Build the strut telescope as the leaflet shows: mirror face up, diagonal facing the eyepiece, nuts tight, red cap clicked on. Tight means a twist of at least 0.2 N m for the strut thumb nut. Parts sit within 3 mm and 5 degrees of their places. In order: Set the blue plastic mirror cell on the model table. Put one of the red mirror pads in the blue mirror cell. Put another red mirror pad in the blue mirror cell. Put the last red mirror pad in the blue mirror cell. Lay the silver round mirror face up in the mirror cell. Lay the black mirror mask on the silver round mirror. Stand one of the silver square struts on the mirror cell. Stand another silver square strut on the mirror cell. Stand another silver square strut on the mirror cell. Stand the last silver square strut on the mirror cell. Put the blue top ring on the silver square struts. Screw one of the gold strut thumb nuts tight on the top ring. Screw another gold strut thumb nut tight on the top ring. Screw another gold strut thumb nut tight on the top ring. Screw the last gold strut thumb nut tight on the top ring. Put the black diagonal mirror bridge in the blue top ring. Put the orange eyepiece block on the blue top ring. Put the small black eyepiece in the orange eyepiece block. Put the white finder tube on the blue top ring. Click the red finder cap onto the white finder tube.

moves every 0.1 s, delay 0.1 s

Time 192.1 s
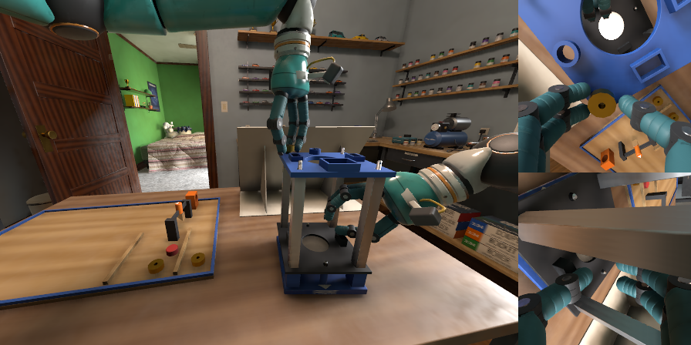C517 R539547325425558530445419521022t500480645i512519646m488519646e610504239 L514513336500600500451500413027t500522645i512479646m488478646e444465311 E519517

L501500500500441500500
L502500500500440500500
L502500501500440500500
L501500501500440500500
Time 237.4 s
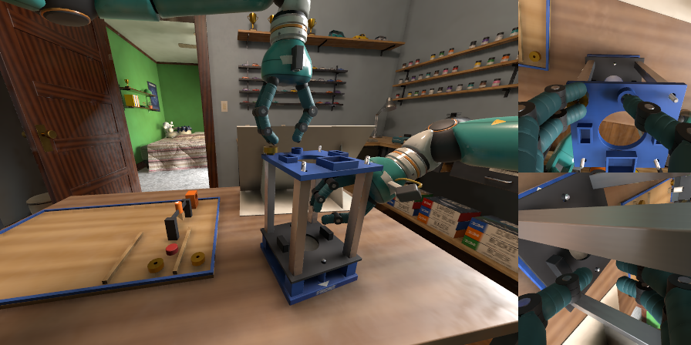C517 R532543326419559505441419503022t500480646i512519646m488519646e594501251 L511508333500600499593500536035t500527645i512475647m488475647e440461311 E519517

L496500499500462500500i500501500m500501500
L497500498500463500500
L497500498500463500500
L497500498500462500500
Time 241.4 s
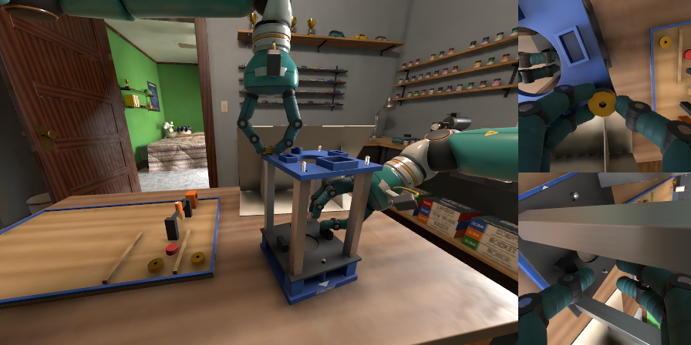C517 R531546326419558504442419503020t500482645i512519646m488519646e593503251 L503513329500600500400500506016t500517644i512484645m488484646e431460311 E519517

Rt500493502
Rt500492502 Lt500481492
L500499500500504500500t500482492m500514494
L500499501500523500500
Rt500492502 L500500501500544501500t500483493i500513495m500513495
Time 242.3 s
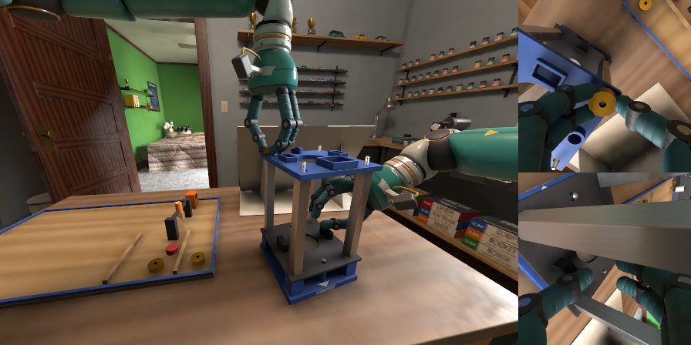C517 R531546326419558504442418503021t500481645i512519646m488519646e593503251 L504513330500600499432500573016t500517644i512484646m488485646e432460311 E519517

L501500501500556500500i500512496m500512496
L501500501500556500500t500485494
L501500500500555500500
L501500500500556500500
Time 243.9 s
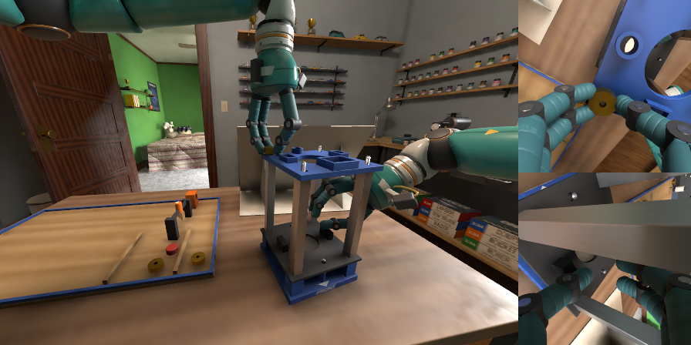C517 R531546326419558504442419503022t500480646i512519646m488519646e593503251 L504513329500600500553500415016t500517645i512484646m488484646e433465311 E519517

L499500500499556500500
Rt500491501 L499500500499555500500
L499500501500556500500
L499500501500556500500t500489496i500509497m500509497
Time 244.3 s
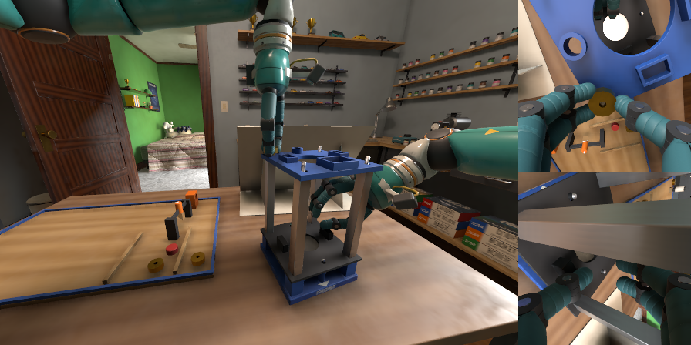C517 R531546326419558504442419503022t500480646i512519646m488519646e593503251 L504513329500600499473499404016t500517645i512484646m488484646e432466311 E519517

L499500501500556500500t500496499i500503499m500503499
L500500501500551500500t500501500i500499500m500499500
L500500501500533500500t500502500i500498500m500498500
Lt500503500i500497500m500497500
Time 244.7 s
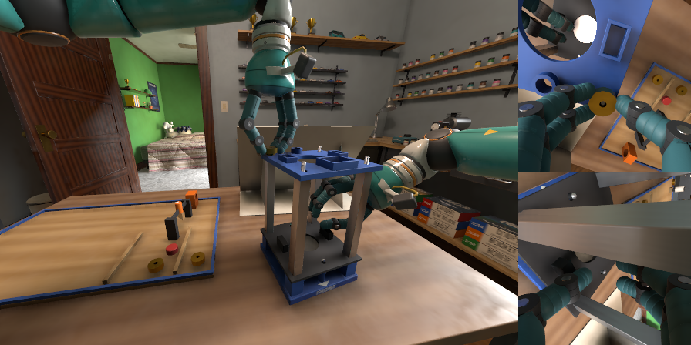C517 R531546326419558504442418503022t500480645i512519646m488519646e593503251 L503513329500600500412500453018t500519645i512483646m488483646e432466311 E519517

hold
Rt500492503 Li500498500m500498500
hold
hold
Rt500492502 L501498499500476500500t500501500i500499500m500498500
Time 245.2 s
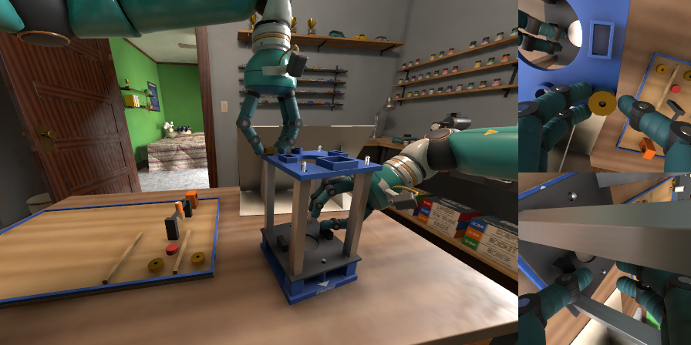C517 R531546326419558504442418503022t500480645i512519646m488519646e593503251 L503513329500600499407500463024t500521645i512480646m488480646e432467311 E519517

L502496498500451500500i500499500
Rt500492502 L502496499500441500500t500501500i500499500e501493500
L502499500500441500500t500501500
L501500501500441500500i500499500
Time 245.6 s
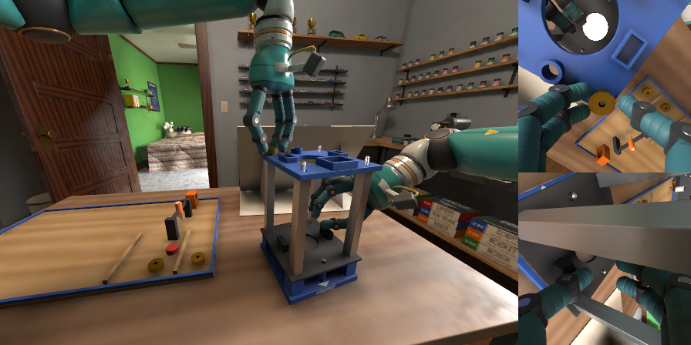C517 R531546326419558504442418503022t500480645i512519646m488519646e593503251 L504512328500600500443500418027t500522645i512479646m488479646e433465311 E519517

Rt500493502 L501500501500441500500
L501500502500440500500
L501500502500440500500
L501500501500440500500
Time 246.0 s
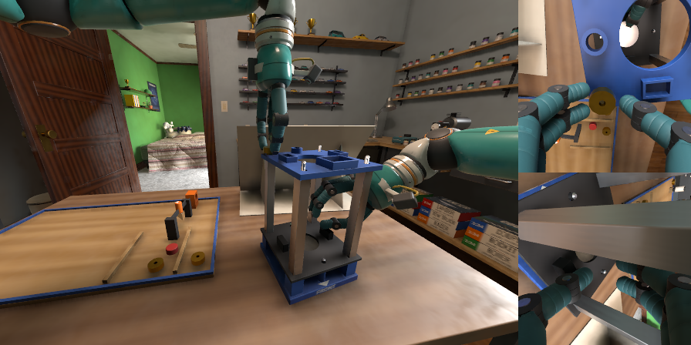C517 R531546326419558504442419503022t500480645i512519646m488519646e593503251 L505512329500600500527500404028t500523645i512478646m488478646e433464311 E519517

L501500501500440500500
L500501502500440500500
L499501502500441500500
L499500502500440500500
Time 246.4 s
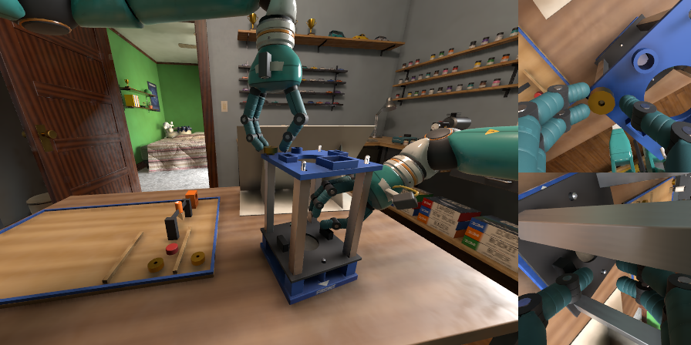C517 R531546326419558504442419503022t500480645i512519646m488519646e593503251 L505511329500600499592500461028t500523645i512478646m488478646e433463311 E519517

L499500502500440500500
L499500501500441500500
L499500501500440500500e498495499
L499500501500440500500
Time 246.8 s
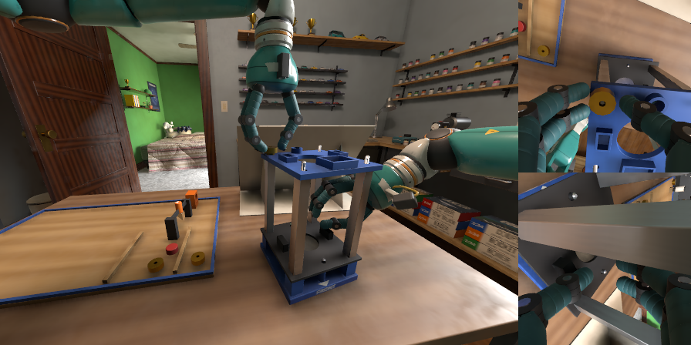C517 R531546326419558504442419503022t500480645i512519646m488519646e593503251 L504511330500600499588501547028t500523645i512478646m488478646e433463311 E519517

L498501500500440500500
L498503500500440500500
Rt500493501 L499504500500441500500
L499503499500440500500
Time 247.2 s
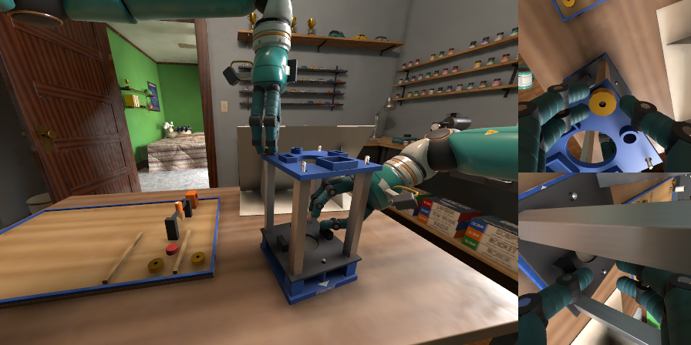C517 R531546326419558504442419503022t500480645i512519646m488519646e593503251 L504512330500600499519501598028t500523645i512478646m488478646e432461311 E519517

L499502499500445500500t500496500i500503500m500504500
Rt500493502 L500500500500465500500i500504500
Lt500496500i500504500m500504500
Lt500496500i500504500m500505500
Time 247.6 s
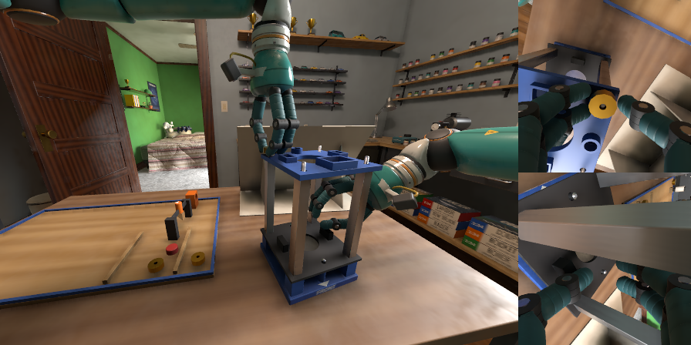C517 R531546326419558504442419503022t500480645i512519646m488519646e593503251 L503513329500600500448500585023t500520645i512480646m488480647e431461311 E519517

Lt500501500i500504500m500499500
Lt500501500i500504500
L500501500i500504500m500500499
Li500504500
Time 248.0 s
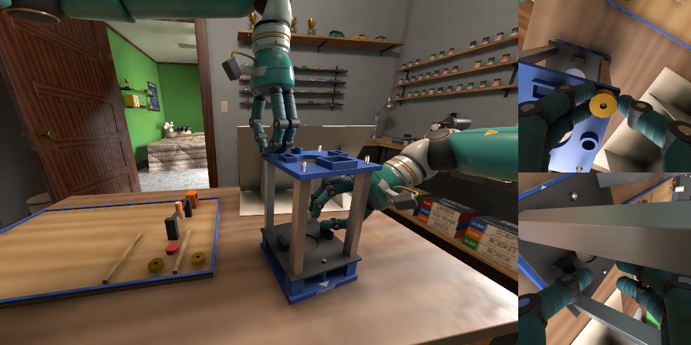C517 R531546326419558504442418503022t500480645i512519646m488519646e593503251 L503513329500600500446500584021t500520646i512484646m488480647e431461311 E519517

Li500499500
Lt500490497i500506498m500507498
Lt500484494i500510496m500512497
Lm500511496
Lt500484493i500513494m500513495
Lt500481491i500515493m500516494
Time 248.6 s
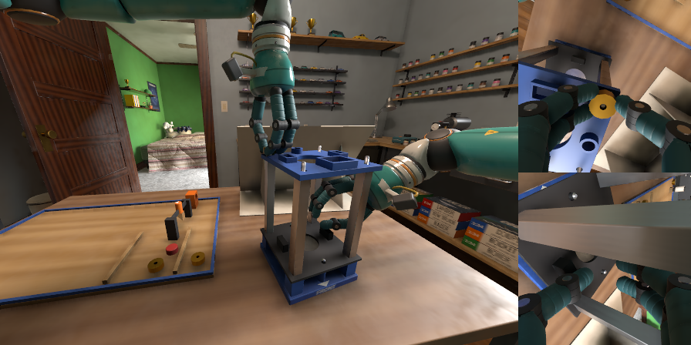C517 R531546326419558504442418503022t500480645i512519646m488519646e593503251 L503513329500600499446500584016t500518645i512486646m488482646e431461311 E519517

L500500501500503500500t500479491i500516493m500517494
Rt500493503 L500500501500521500500t500478490i500517493m500518493
L501500501500541500500
L501500501500550500500t500478489i500518492m500519492
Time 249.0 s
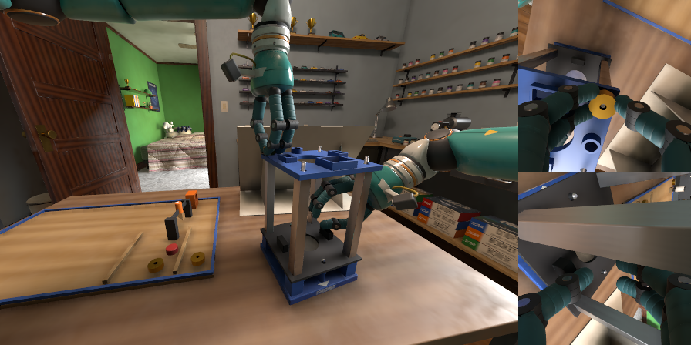C517 R531546326419558504442419503022t500480645i512519646m488519646e593503251 L503513329500600499458501591015t500517645i512487646m488483646e431461311 E519517

L501500501500551500500t500477489
L501500501500552500500i500519491m500520492
L502499501500552500500t500474486i500521490m500522491
Rt500493501 L502499501500551500500t500471484i500523489m500524489
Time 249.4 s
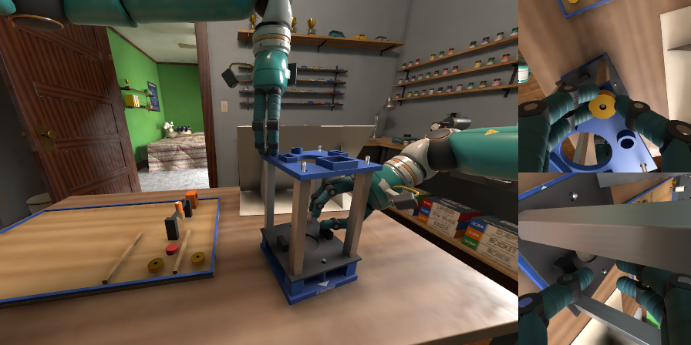C517 R531546326419558504442419503021t500481646i512519646m488519646e593503251 L504513330500600499531501595015t500517645i512487646m488483646e432463311 E519517

L502500500501552500500
L501500500501552500500
L501499500500552500500
L501499499500552500500
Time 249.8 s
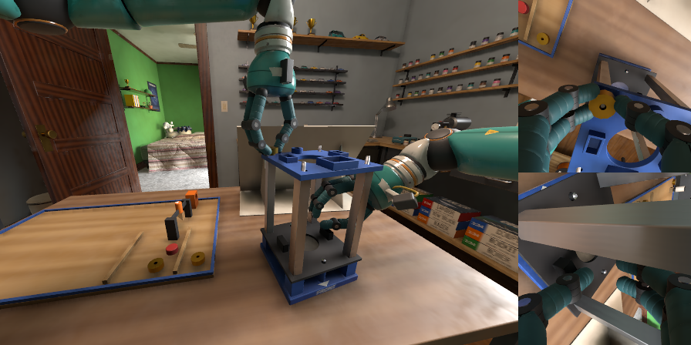C517 R531546326419558504442419503022t500480645i512519646m488519646e593503251 L504513330500600500589500546014t500517644i512487646m488483646e433463311 E519517

L502499499500552500500
L501499499500552500500
L501500499500545500500
L500500500500510500500
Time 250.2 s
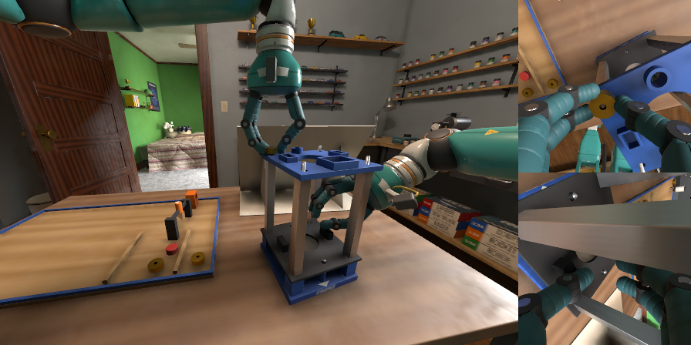C517 R531546326419558504442419503021t500480645i512519646m488519646e593503251 L505513329500600500596500471014t500517644i512487646m488483646e433464311 E519517

L500499501500473500500e499495499
Rt500493502 L499499501500454500500
L499500501500454499500
L500502501500471499500
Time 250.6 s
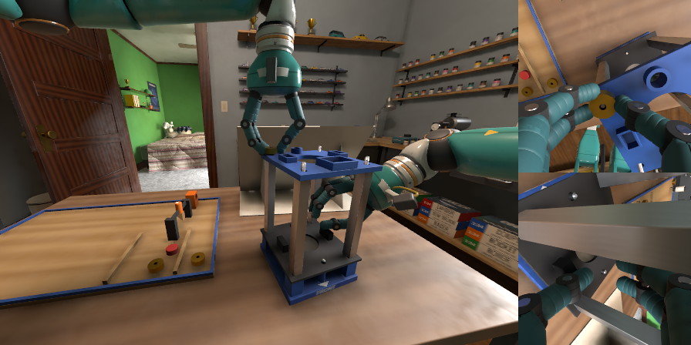C517 R533546328419558503442419502022t500480645i512519646m488519646e595503254 L506513331500600500600500493014t500517644i512487646m488483646e435464311 E519517

L500503501500494500500
L501503500500523500500
L501502499500546500500
L501502498500558500500
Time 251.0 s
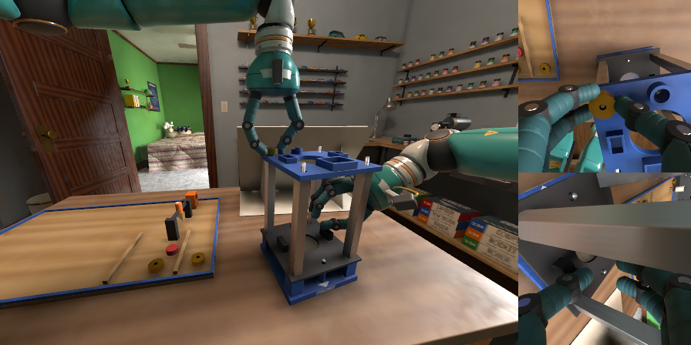C517 R533547328419558503442419502022t500480645i512519646m488519646e595503254 L506514331500600500600500504014t500516644i512487646m488483646e434464311 E519517

L501502498500561501500
L500502499500560501500
L500502499499559500500
L499502498499557500500
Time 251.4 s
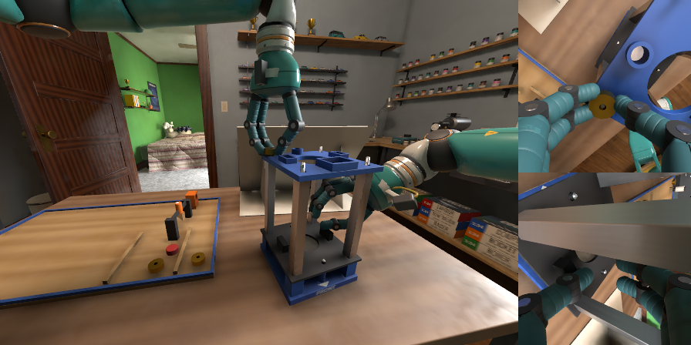C517 R533547328419558503442418502021t500481645i512519646m488519646e595503254 L506514331500600500569500427014t500516644i512487646m488483646e435465311 E519517

Rt500492502 L499501498500554500500
L499501499500553500500
L499500499500552500500
L499500499500547500500
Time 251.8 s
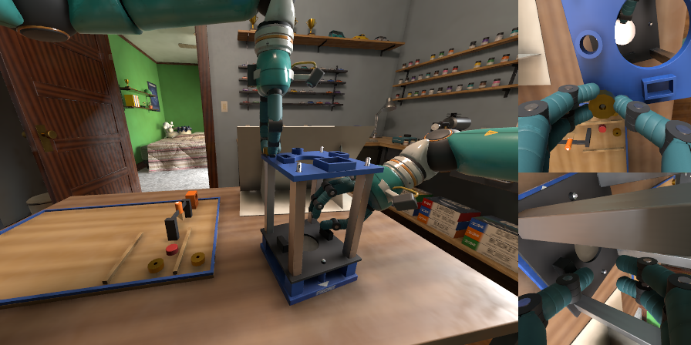C517 R533547328419558503442419502021t500481645i512519646m488519646e595503254 L506514330500600500494500400014t500516644i512487646m488483646e434466311 E519517

L499501500500540500500
L500501500499524501500
hold
L500501499500502500500
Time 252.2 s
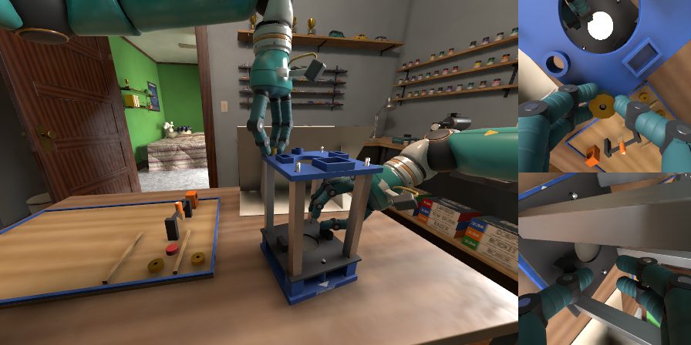C517 R533547328419558503442419502022t500480645i512519646m488519646e595503254 L505514330500600499443500418014t500517644i512487646m488483646e434466311 E519517

hold
hold
L500501500500511501500t500472485
L500501500500520501500
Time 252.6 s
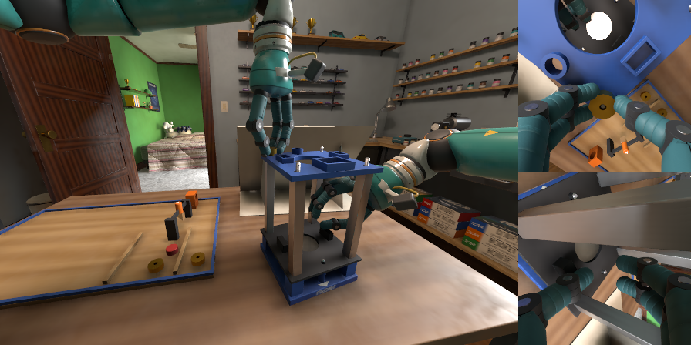C517 R533547328419558503442419502021t500480645i512519646m488519646e595503254 L505514330500600500442500419014t500516644i512487646m488483646e434466311 E519517

L500501500499516500500
L499500500i500517491m500526488
Rt500492502 Li500513494m500527488
hold
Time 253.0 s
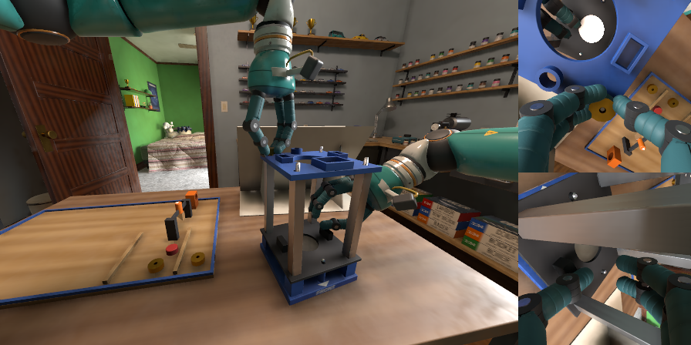C517 R533547328419558503442418502021t500480645i512519646m488519646e595503254 L505514330500600499427500432011t500516644i512494644m488482646e434466311 E519517

Lt500479490i500509496m500521492
Lt500493498i500503499m500507498
Lt500501500i500499500m500499500
Lt500502500i500498500m500498500
L500501501t500503500i500497500m500497500
Lt500503500i500496500m500496500
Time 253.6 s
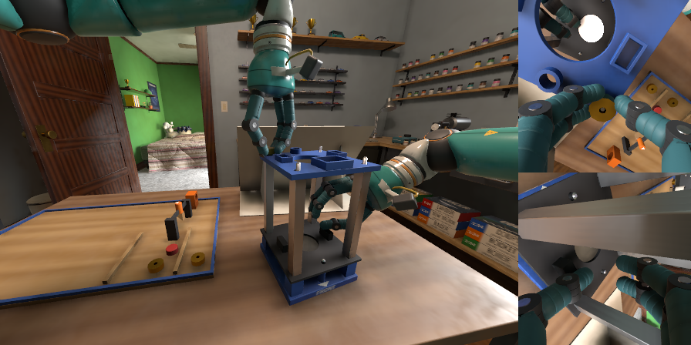C517 R533547328419558503442418502022t500480645i512519646m488519646e595503254 L505514330500600499427500432015t500518645i512492644m488480646e434466311 E519517

Lt500506500i500487501m500495500
Lt500504501i500484502m500494501
Li500484502m500495501
Lt500501500i500493501m500495501
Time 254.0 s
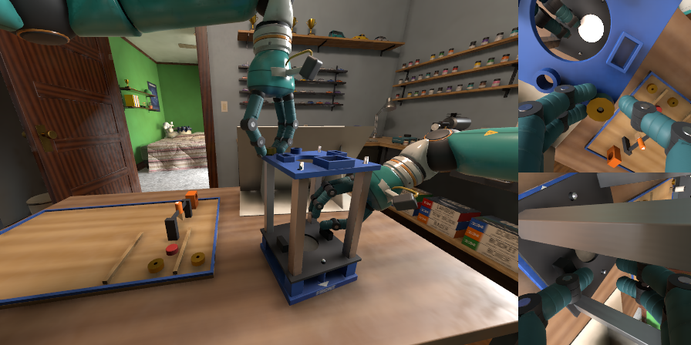C517 R533547328419558503442418502022t500480645i512519646m488519646e595503254 L505514330500600499427500432027t500523645i512481645m488476646e434466311 E519517

Rt500492502 Lt500501500i500500501
hold
hold
L500498501500479500500i500502500
L501496500500457500500
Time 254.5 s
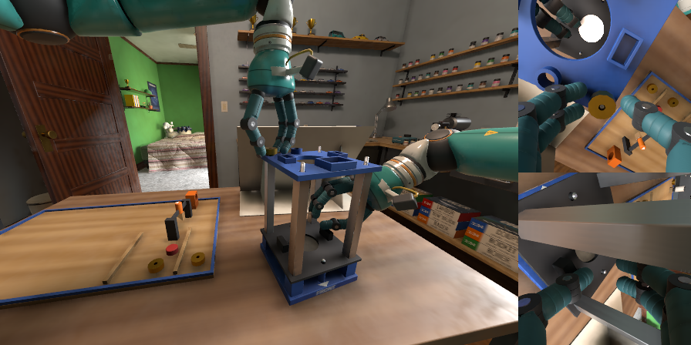C517 R533547328419558503442418502022t500480645i512519646m488519646e595503254 L505513330500600499427500432033t500524645i512475647m488472647e434466311 E519517

L501496500500449500500m500502500
L502499501500448501500m500505500
L501502501500448500500
L501504501500449500500
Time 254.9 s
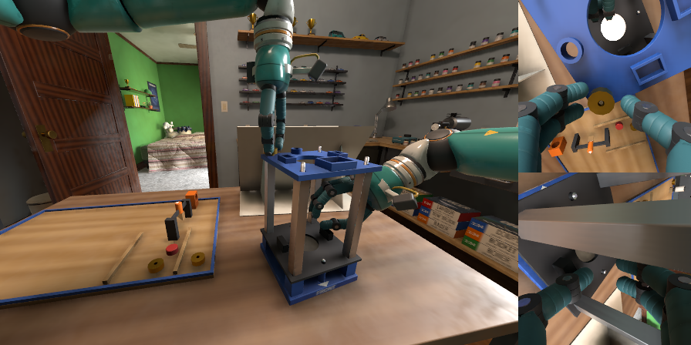C517 R533546328419558503442419502022t500480645i512519646m488519646e595503254 L506512330500600499488499401032t500524645i512477647m488473647e435465311 E519517

L501504502500448500500e500497500
L501502502500452500500t500496500i500504500m500504500
L500500501500469500500t500495500i500505500m500505500
Li500505500m500505500
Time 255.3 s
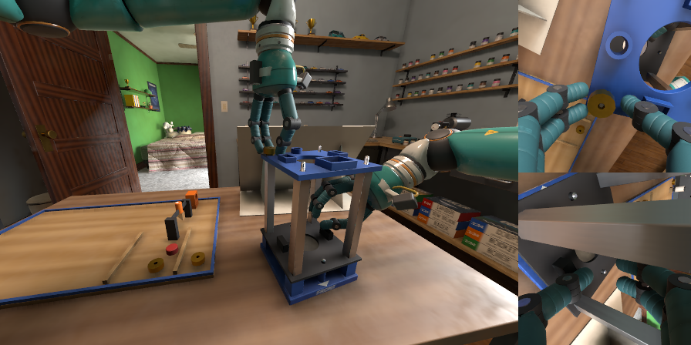C517 R531546326419558504442418503022t500480645i512519646m488519646e593503251 L505513329500600500557500418030t500524645i512477647m488477647e433464311 E519517

Lt500495500i500505500m500500499
Lt500495500i500505500m500498500
Lt500501500i500502500m500498500
Lt500491496i500508497m500509498
Lt500480491i500516493m500518494
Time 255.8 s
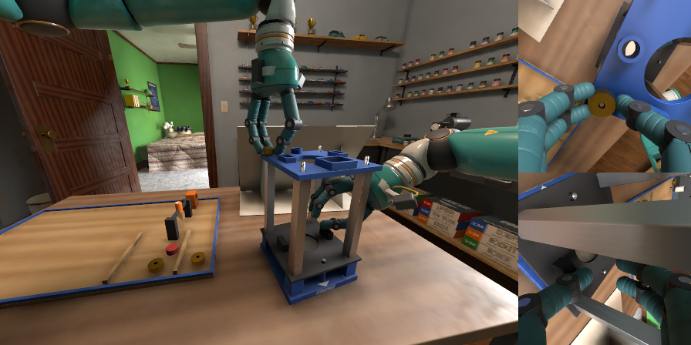C517 R531546326419558504442419503022t500480645i512519646m488519646e593503251 L505513329500600500565500424021t500519646i512482647m488479647e433464311 E519517

Lt500472486i500522490m500523491
L501500500
Li500520491m500522491
Lt500474486m500523491
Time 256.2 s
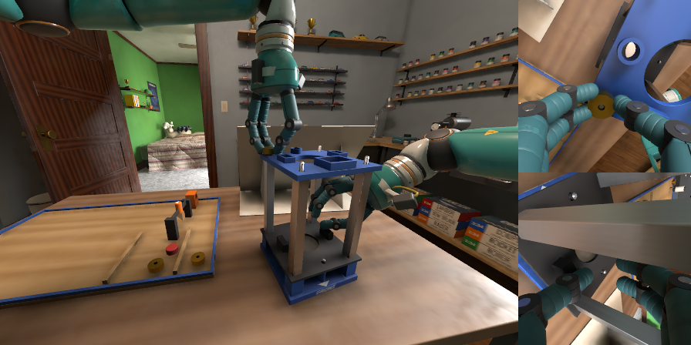C517 R531546326419558504442418503022t500480645i512519646m488519646e593503251 L505513329500600500565500424015t500516645i512486645m488482646e433464311 E519517

Lm500524490
Lt500473485i500519492
hold
Lt500472484i500519491m500526489
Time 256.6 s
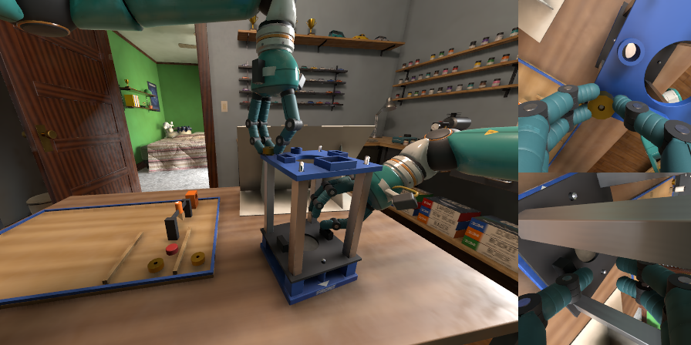C517 R531546326419558504442419503022t500480645i512519646m488519646e593503251 L505513329500600500565500424014t500515644i512487645m488482646e433464311 E519517

Li500519491
hold
Lm500527488
L500500500500502499500
L500500500500510499500
L500500500500518500500
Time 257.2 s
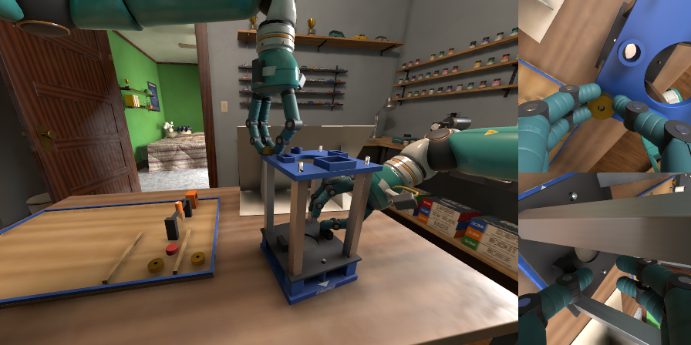C517 R531546326419558504442418503022t500480645i512519646m488519646e593503251 L505513329500600500564500423013t500515644i512488645m488482646e433464311 E519517

L500500500499515500500
hold
L499500500500501500500
hold
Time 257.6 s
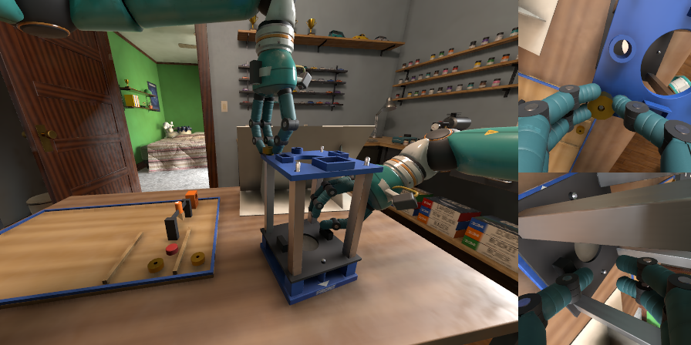C517 R531546326419558504442418503022t500480645i512519646m488519646e593503251 L505513329500600499550499413013t500515644i512488645m488482646e433464311 E519517

hold
L500500500500511500500
L500500500500520500500
L500500499499516500500i500517492
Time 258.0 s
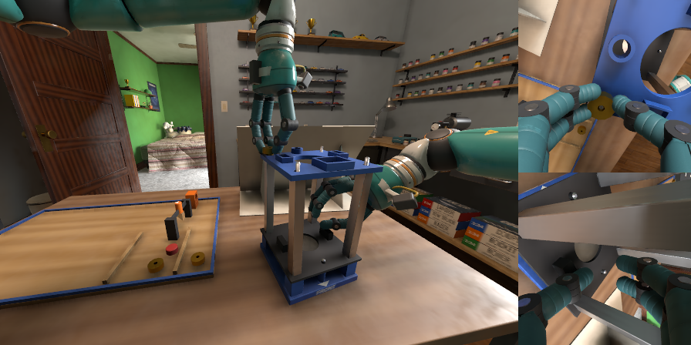C517 R531546326419558504442418503022t500480645i512519646m488519646e593503251 L505513329500600500545500411013t500515644i512488645m488482646e433464311 E519517

L499500500
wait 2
Lt500478489i500513494m500521491
Lt500492497i500505498m500508498
Lt500501500i500499500m500499500
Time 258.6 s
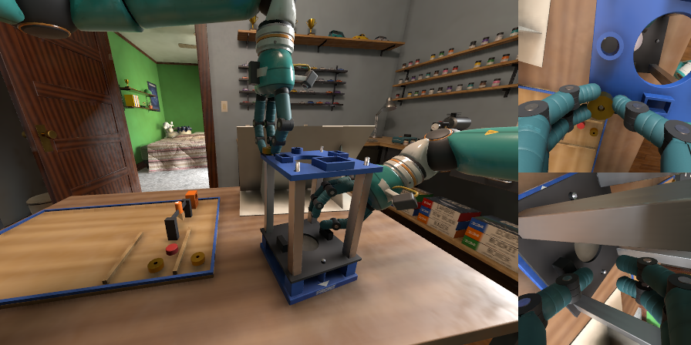C517 R531546326419558504442418503022t500480645i512519646m488519646e593503251 L505513329500600499533499406014t500515644i512488645m488481646e433464311 E519517

Lt500502500i500498500m500498500
Lt500503500i500497500m500497500
Li500497500m500497500
hold
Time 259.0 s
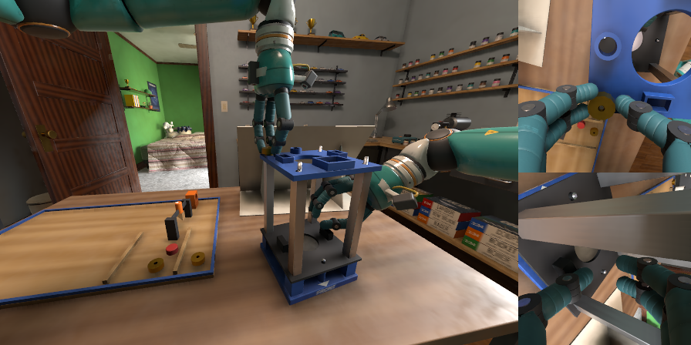C517 R531546326419558504442418503022t500480645i512519646m488519646e593503251 L505513329500600499532499405020t500519645i512485645m488478647e433464311 E519517

Li500498500
L500499500m500501500
L500493500m500502500
L500487500t500504500i500494500m500499500
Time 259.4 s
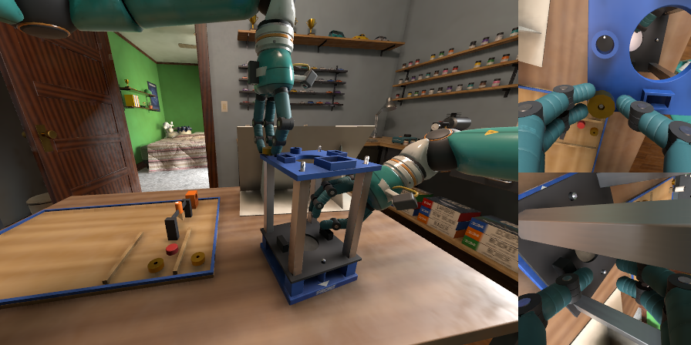C517 R531546326419558504442418503022t500480645i512519646m488519646e593503251 L504513329500600499532499405023t500520645i512483646m488477647e433464311 E519517

L498484500t500505500i500491500m500498500
L493484499500498500500t500505501i500493501m500497500
L482486496500494500500
L472491493500490500500t500502501
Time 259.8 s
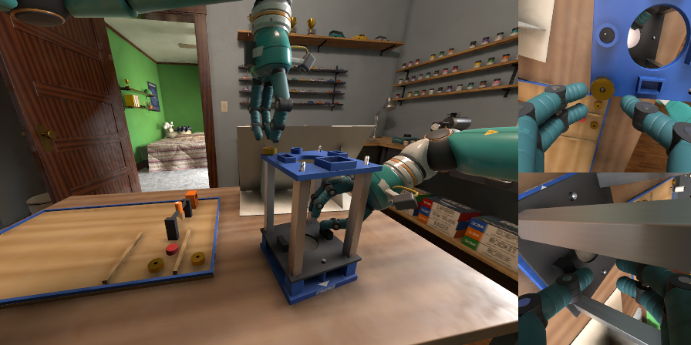C517 R531546326419558504442418503022t500480645i512519646m488519646e593503251 L502506328500600499534499406032t500524645i512475646m488476647e432461311 E519517

L466509492500486500500
L466526492500484500500t500501500
R501504500 L467535492500483500500
L467536492500482500500
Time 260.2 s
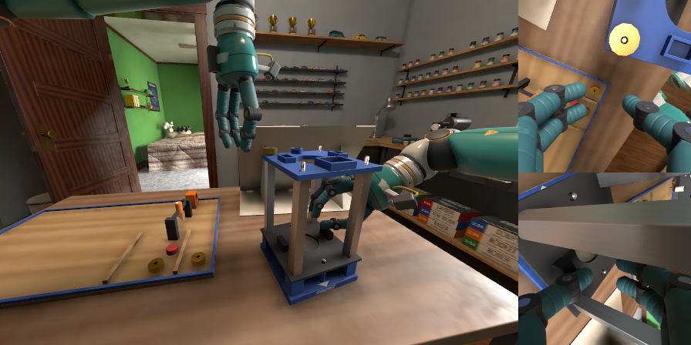C517 R531546326419558504442418503022t500480645i512519646m488519646e593503251 L488511325500600500554500416034t500526646i512475646m488475647e418462309 E519517

L467536492499482500500
L467536492499482500500
L467536492500482500500
L467536492500482500500
